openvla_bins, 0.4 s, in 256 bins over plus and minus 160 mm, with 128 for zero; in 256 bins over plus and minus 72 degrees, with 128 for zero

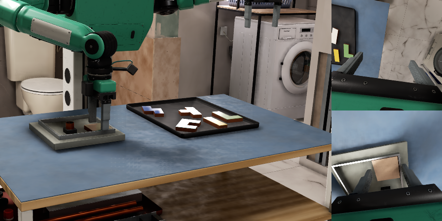R -182 30 1493, -5 97 25, 52 24 -82, 69. L 325 -295 1878, -4 96 26, 86 -10 50, 110. Camera 476, 4 -96 -26

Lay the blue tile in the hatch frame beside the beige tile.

143 90 150 128 132 128 161 128 128 128 128 128 128 255
